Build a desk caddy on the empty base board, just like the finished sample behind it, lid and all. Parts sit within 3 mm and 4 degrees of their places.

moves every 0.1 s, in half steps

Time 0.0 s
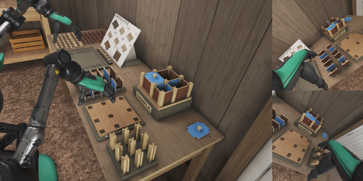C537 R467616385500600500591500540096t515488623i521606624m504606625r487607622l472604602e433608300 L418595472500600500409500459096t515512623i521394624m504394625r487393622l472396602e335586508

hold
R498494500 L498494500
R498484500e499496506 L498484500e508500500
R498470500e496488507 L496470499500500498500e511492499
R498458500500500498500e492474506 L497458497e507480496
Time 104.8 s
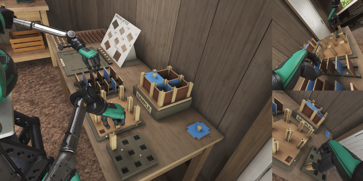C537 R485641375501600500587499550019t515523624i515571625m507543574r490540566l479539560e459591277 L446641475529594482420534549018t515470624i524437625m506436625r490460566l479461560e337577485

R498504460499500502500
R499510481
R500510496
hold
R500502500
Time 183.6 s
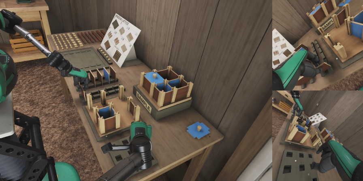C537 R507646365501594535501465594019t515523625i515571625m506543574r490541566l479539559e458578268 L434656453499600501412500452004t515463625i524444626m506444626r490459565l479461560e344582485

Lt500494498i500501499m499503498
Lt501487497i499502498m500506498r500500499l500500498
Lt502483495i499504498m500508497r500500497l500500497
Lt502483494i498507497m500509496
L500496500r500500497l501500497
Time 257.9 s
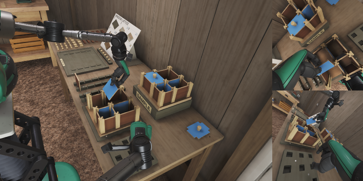C537 R507646365501594535501465594019t515523625i515571625m506543574r490541566l479539559e458578268 L480632434447581475430442459001t515461624i524445626m507445625r490457556l478458551e407583464

hold
hold
L498502499502498497500
L498506496502496492500
L498508496
L498508499
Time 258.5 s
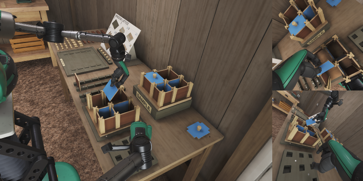C537 R507646366501594535501465594019t515523625i515571625m506543574r490541566l479539559e458578268 L479633434450583475429445457001t515461624i524445626m507445625r490457556l478458551e406584465

L500508500502500501500
L501508498
L503504495502500501500
L503502495
L501502498498498499500
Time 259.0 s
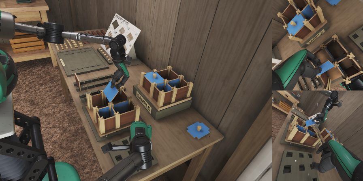C537 R507646366501594535501465594019t515523625i515571625m506543574r490541566l479539559e458578268 L480635433450583476429444457001t515461624i524445626m507445625r490457556l478458551e406585464

L499502502495498497500
L499502506493498496500
L499502506496500495500
L498502503499502495500
L496500500501502494500
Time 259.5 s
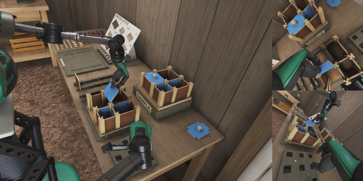C537 R507646366501594535501465594019t515523625i515571625m506543574r490541566l479539559e458578268 L480636434453584473427446458001t515461624i524445626m507445625r490457556l478458551e404586465

L490494497505500487500
L487492495511500481500
L483490490515500474500
L479488488517500471500
L476490486519500467500
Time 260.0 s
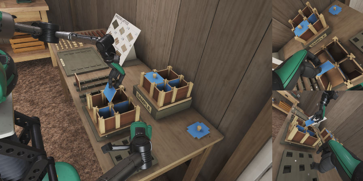C537 R507646366501594535501465594019t515523625i515571625m506543574r490541566l479539559e458578268 L477634432469593482419464454001t515461624i524445626m507445625r490457556l478458551e397587471

L476492486520500465500
L474494485520500465500
L474498485519500467500e465504517
L477506487516500472500e472504512
L483514490512500479500
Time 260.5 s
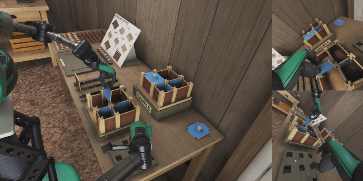C537 R507646366501594535500465594019t515523625i515571625m506543574r490541566l479539559e458578268 L472634429499600498413498451001t515461624i524445626m507445625r490457556l478458551e387589476

L490512494507500488500
L497504498
hold
hold
hold
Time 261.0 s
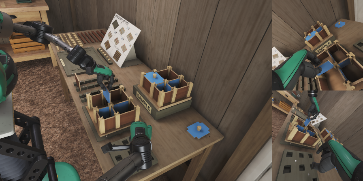C537 R507646366501594535501465594019t515523625i515571625m506543574r490541566l479539559e458578268 L471635429504600501413504451001t515461624i524445626m507445625r490457556l478458551e386590476

L498516499501500498500
L498534499
L498554499501502498500
L500562500499502497500
L500562500t502487496m499508496
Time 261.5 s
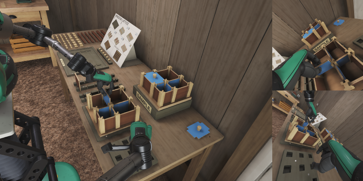C537 R507646366501594535501465594019t515523625i515571625m506543574r490541566l479539559e458578268 L471645429505600502412506452001t515461624i524445626m507445625r490457556l478458551e384594475

L500552500
L500536500e500508496
L498522499t501490497i499505498m499506497
L500508500t500497499i500502499m500502499
L500502500t500501500i500499500m500499500
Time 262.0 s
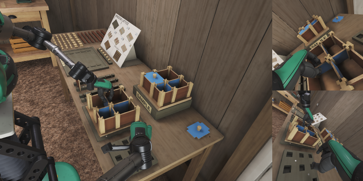C537 R507646365501594535501465594019t515523625i515571625m506543574r490541566l479539559e458578268 L471654429506600501412506452002t515462625i524445625m506445625r490457556l478458551e383597474

Lt500501500
Lt500501500i500498500m500498500
Lt500502500i500497500m500497500
Lt500506500i500494500m500494500r500501501l500501501
Li500494500m500494500r500501502
Lr500502506l500501504
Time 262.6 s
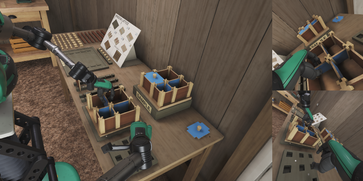C537 R507646365501594535501465594019t515523625i515571625m506543574r490541566l479539559e458578268 L471654429506600501412506452015t515468625i524439625m506439625r490458557l478459551e383597474

Lr500501504l501502506
Lr500501507
Lr500501505l500500503
Lr500501503l500500502
L500492500r500500502
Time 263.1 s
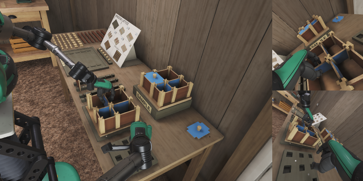C537 R507646366501594535501465594019t515523625i515571625m506543574r490541566l479539559e458578268 L471654429506600501412506452018t515470625i524437625m506437626r490460565l478460558e383597474

L500482500r500500501
L500462500l501500501
L496448502
L480450519
L459464539501500503500
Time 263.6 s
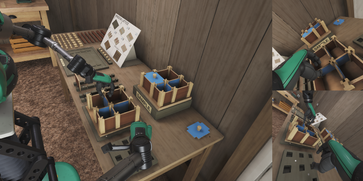C537 R507646365501594535501465594019t515523625i515571625m506543574r490541566l479539559e458578268 L469645430506600501412506452018t515470625i524437625m506437626r490460566l479460559e382594476

L438486559e429466540
L425500570501500503500e409462542
L420508576500500504500e397458538
L417512577
L421510577
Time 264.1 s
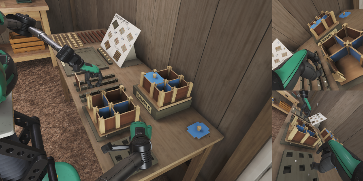C537 R507646366501594535501465594019t515523625i515571625m506543574r490541566l479539559e458578268 L451644448503600501412504452018t515470625i524437625m506437626r490460566l479460559e359584486

L420510576501502503500
L420510576500502504500
L420510576
L423510574498500503500
L427510571
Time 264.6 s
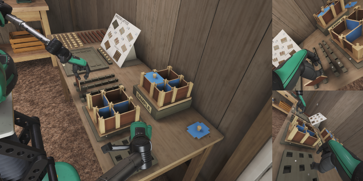C537 R507646366501594535501465594019t515523625i515571625m506543574r490541566l479539559e458578268 L430647467501600501412501453018t515470625i524437625m506437626r490460566l479460559e333569486

L437510561501502503500
L451512546
L473512526
L491512511
L500508500
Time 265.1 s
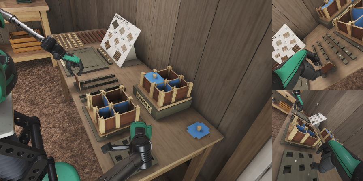C537 R507646365501594535501465594019t515523625i515571625m506543574r490541566l479539559e458578268 L419650478500600501411501454018t515470625i524437625m506437626r490460566l479460559e324561483

L501504498
hold
hold
hold
L500500504499496502500
L500502507497494501500
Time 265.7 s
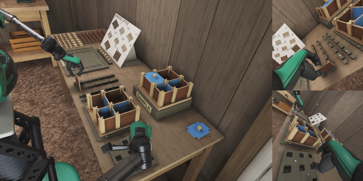C537 R507646366501594535500465594019t515523625i515571625m506543574r490541566l479539559e458578268 L419650478499600501412500453018t515470625i524437625m506437626r490460566l479460559e325562483

L500512507
L499520502
L498526499
L500524500
L500518500
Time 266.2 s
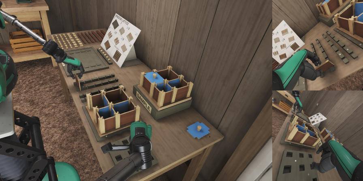C537 R507646366501594535501465594019t515523625i515571625m506543574r490541566l479539559e458578268 L419655478499600500413499451018t515470625i524437625m506437626r490460566l479460559e326564484

L500510500
hold
hold
L500500500
Lt500494500i500505500m500505500
hold
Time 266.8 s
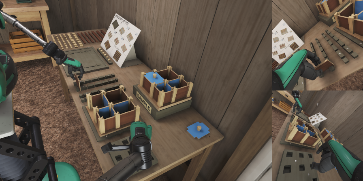C537 R507646366501594535501465594019t515523625i515571625m506543574r490541566l479539559e458578268 L419657478499600500413499451013t515467625i524439626m506439626r490460566l479460559e327565484

Lt500494500i500506500m500506500
Lt500494500i500506500m500506500
Lt500494500i500506500m500506500
Lt500499500i500506500m500503500
Lt501493497i499503498m500502498
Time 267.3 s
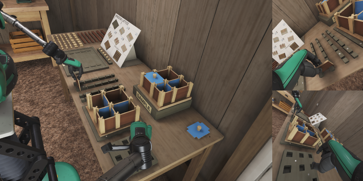C537 R507646365501594535501465594019t515523625i515571625m506543574r490541566l479539559e458578268 L419656478499600500413500451004t515464626i525446627m506445626r490460566l479460559e327564484

Lt502487495i498504497m500504497r500500497l500500498
Lt502482493i498505496m499506496
Lt502484494i498507497r500500497l501500497
L500496500t502486495r500500497
L500490500r500500497l501499498
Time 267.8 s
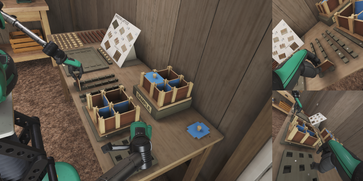C537 R507646366501594535501465594019t515523625i515571625m506543574r490541566l479539559e458578268 L419656478499600500413500451001t515461624i524445625m506445625r490460562l479460556e327564484

L500480500r500500497l500500498
L500470500
L500460500499500502500m500507497r500500497l500500498
L505452496498500508500
L515442486495500513500
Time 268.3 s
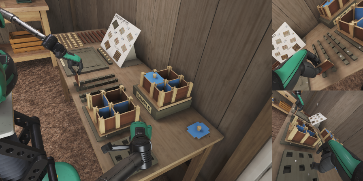C537 R507646366501594535500465594019t515523625i515571625m506543574r490541566l479539559e458578268 L420647478496600499413496451001t515461624i524445625m506445625r490460558l479460553e325561483

L531432467492500518500t501486495i498508497r500499498l500499498
L543434449491500520500
L558444432490500522500e584540527
L565458422489500524500t502486495r499498499l500499499e611548527
L572468419489502524500
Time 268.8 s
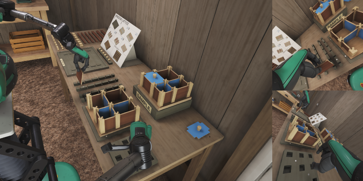C537 R507646366501594535500465594019t515523625i515571625m506543574r490541566l479539559e458578268 L433633462478597490416476452001t514461624i524445625m506445625r490458556l478458551e341569488

L572478415489500524500
L574480416489500524500
L572482415489500524500
L572484415490500522500
L572488415490500522500
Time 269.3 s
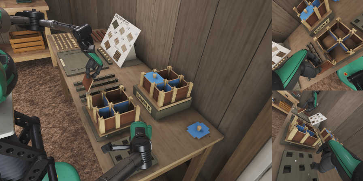C537 R507646366501594535501465594019t515523625i515571625m506543574r490541566l479539559e458578268 L451628439458589481423454456001t515461624i524445625m506445625r490458556l478458551e376579484

L571494416488500521500
L561506426490500517500e596506449
L546524444492500514500
L526530467494500510500
L511524485
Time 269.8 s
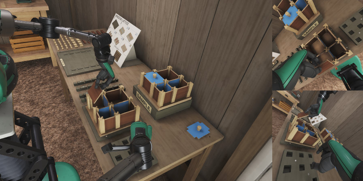C537 R507646365501594535501465594019t515523625i515571625m506543574r490541566l479539559e458578268 L462631424446580475431441459001t515461624i524445625m506445625r490458556l478458551e398582472

L501512498
L499504502
hold
hold
hold
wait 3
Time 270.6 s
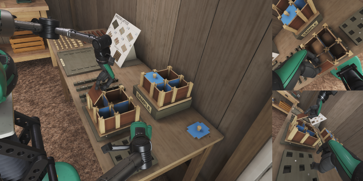C537 R507646366501594535501465594019t515523625i515571625m506543574r490541566l479539559e458578268 L462633424447581475430441459001t515461624i524445625m506445625r490458556l478458551e398583472

L501504498
L504506498503502499500
L504508498
L501506498
L499508497502500501500
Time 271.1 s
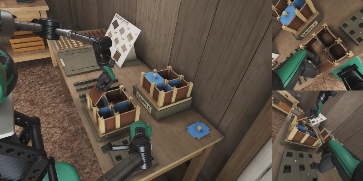C537 R507646365501594535501465594019t515523625i515571625m506543574r490541566l479539559e458578268 L463634424446581476430442459001t515461624i524445625m506445625r490458556l478458551e399583471

L499506497
L502504497
L505502496
L503502499498498499500
L499504502495498497500
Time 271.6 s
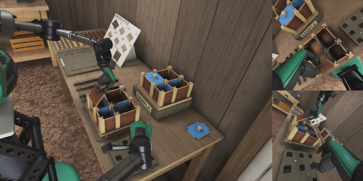C537 R507646365501594535501465594019t515523625i515571625m506543574r490541566l479539559e458578268 L464635423447581476430442459001t515461624i524445625m506445625r490458556l478458551e400583470

L497504505493498496500
L497504505495500497500
L498500503499500495500
L496498500502502492500t501487495m500508496
L492494498505502487500
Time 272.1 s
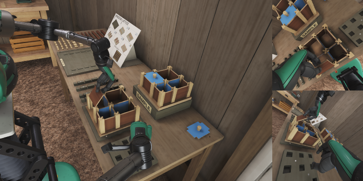C537 R507646366501594535501465594019t515523625i515571625m506543574r490541566l479539559e458578268 L463636424451583475427445460001t514461624i524445625m506445625r490458556l478458551e397584472

L488492493510500483500
L483490493515500474500
L478490490518500469500
L476490486519500467500
L475490483519500467500
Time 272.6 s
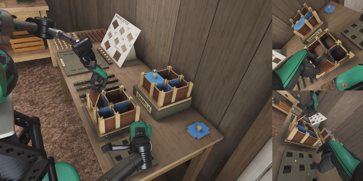C537 R507646366501594535501465594019t515523625i515571625m506543574r490541566l479539559e458578268 L459634422474596487416471454001t514461624i523445625m507445625r490458556l478458551e390584477

L474494485520500465500
L474500485519500467500e482502508
L477508487516500472500
L483512490513500477500
L490510494507500488500
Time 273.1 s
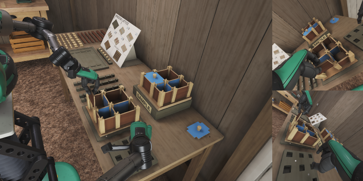C537 R507646366501594535501465594019t515523625i515571625m506543574r490541566l479539559e458578268 L454635419499600501412500452001t514461624i523445625m507445625r490458556l478458551e386586478

hold
hold
hold
L500500500500500500500
hold
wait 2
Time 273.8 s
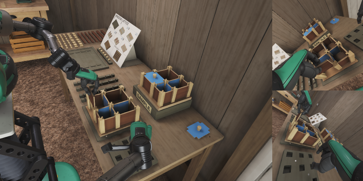C537 R507646366501594535501465594019t515523625i515571625m506543574r490541566l479539559e458578268 L454636419499600502412500452001t514461624i523445625m507445625r490458556l478458551e385586478

L500516500501500498500
L499534497502498497500
L499552497
L500560500
L499560502e495516493
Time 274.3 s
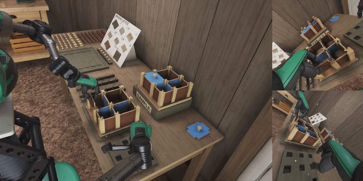C537 R507646365501594535501465594019t515523625i515571625m506543574r490541566l479539559e458578268 L454645419501600503412502452001t514461624i523445625m507445625r490458556l478458551e384590477

L500550500
L500534500
L500522500t501490497i499505499m499506498
L500510500t500497499i500502499m500502499
Lt500501500i500499500m500499500
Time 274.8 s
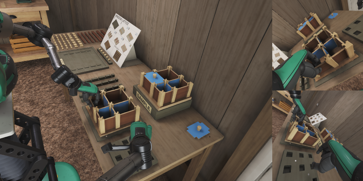C537 R507646365501594535501465594019t515523625i515571625m506543574r490541566l479539559e458578268 L454654419501600503412502452002t514462624i524445626m506445625r490458556l478458551e384593476

Lt500501500
Lt500501500i500498500m500498500
Lt500502500i500497500m500498500
Lt500505500i500494500m500494500r500501501l500501501
Lt501506500m500494500r500503503
Li500496500r500502506l501502505
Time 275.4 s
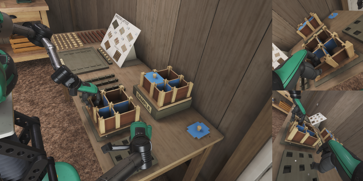C537 R507646366501594535501465594019t515523625i515571625m506543574r490541566l479539559e458578268 L454654419501600503412502452014t514467624i524438625m507438625r490459557l478459551e384593476

Ll501501503
Ll501501506
Lr500500502e484524491
Lr500500502l500501504e467550481
Lr500500502l500500502e459562474
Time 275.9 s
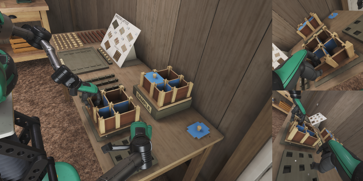C537 R507646366501594535501465594019t515523625i515571625m506543574r490541566l479539559e458578268 L454654419501600503412502452018t515470624i524437625m507437625r490460563l479461558e380598474

L499500502501500498500r500500502e458560469
Lr500500502e458558464
Le458556460
L500500500e460556454
Le460552449
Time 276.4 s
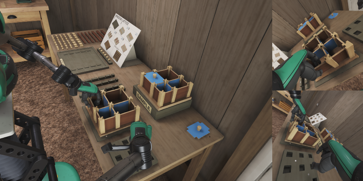C537 R507646366501594535501465594019t515523625i515571625m506543574r490541566l479539559e458578268 L454654419501600503412502452018t515470624i524437625m507437625r490460566l478461560e370612465

Le463550444
L499500502e463548440
Le463546432
Le466542427
L500500500e467536421
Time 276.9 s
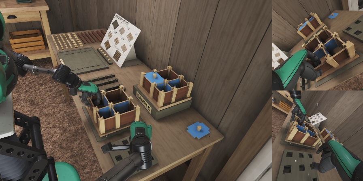C537 R507646366501594535501465594019t515523625i515571625m506543574r490541566l479539559e458578268 L454654419501600503412502452018t515470624i524437625m507437625r490460566l478461560e360625449

L500500500500498500500e470532416
L499500502e472528412
L499496502e482518434
L500488500e496508470
L502468501
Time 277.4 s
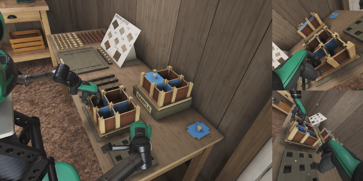C537 R507646365501594535501465594019t515523625i515571625m506543574r490541566l479539559e458578268 L454653419501600503412502452018t515470624i524437625m507437625r490460566l478461560e354630432

L500452500
L497448514502510497500
L492460534504524493500
L490476554505532491500
L487492564503536490500
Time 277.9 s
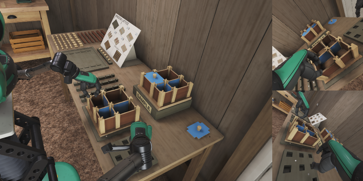C537 R507646365501594535501465594019t515523625i515571625m506543574r490541566l479539559e458578268 L453643425505600505407507464018t515470624i524437625m507437625r490460566l478461560e353628439

L485500567503536490500
L485504567502536489500
L487504566502536489500
L487506566500536488500
L487506566500536488500
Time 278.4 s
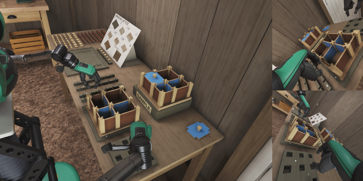C537 R507646365501594535501465594019t515523625i515571625m506543574r490541566l479539559e458578268 L450644443516599503401516496018t515470624i524437625m507437625r490460566l478461560e337617457

L485506567500536488500
L486506565497536489500
L487506566497536489500
L489504567497534489500
L488504569494534490500
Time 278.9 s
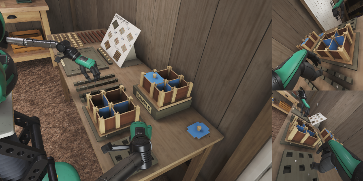C537 R507646366501594535501465594019t515523625i515571625m506543574r490541566l479539559e458578268 L447645460525597495407525527018t515470624i524437625m507437625r490460566l478461560e330598473

L489504567494534490500
L490504561496532491500
L493504549496528491500
L495506536497522494500
L497508521498514496500
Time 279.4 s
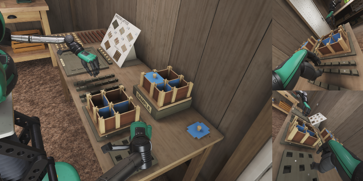C537 R507646366501594535501465594019t515523625i515571625m506543574r490541566l479539559e458578268 L445646475529594484419533548018t515470624i524437625m507437625r490460566l478461560e334599474

L498510508
L497510501
L498506499
hold
hold
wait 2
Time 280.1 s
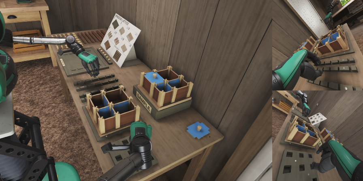C537 R507646366501594535501465594019t515523625i515571625m506543574r490541566l479539559e458578268 L445648476529594483420534550018t515470624i524437625m507437625r490460566l478461560e335600473

Rt500495501i501507502m500500507
Rt500483501i503518502m499504524
Rt500472500i506528500m499528544
Rt500471498i505524498m499552541
Ri503515497m501552524
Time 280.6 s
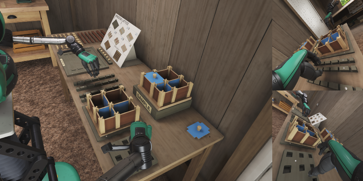C537 R507646366501594535501465594083t515493624i521601626m505580623r490541566l479539559e458578268 L445648476529594483420534550018t515470624i524437625m507437625r490460566l478461560e335600473

Rt500491498i504508498m501537506
Ri503504499m501517500
hold
hold
R500498500 L500498500
hold
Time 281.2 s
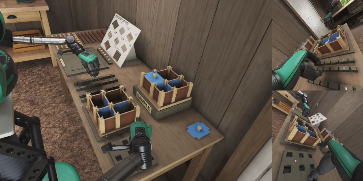C537 R507646366501594535501465594096t515488623i524606624m506606625r490541566l479539559e458578268 L445648476529594483420534550018t515470624i524437625m507437625r490460566l478461560e335600473

Re499504497 Le498504503
Re500506496 Le497508505
Re501508494 Le496510507
Re501506494 L500496500e496510507
Re500508493 Le496512507
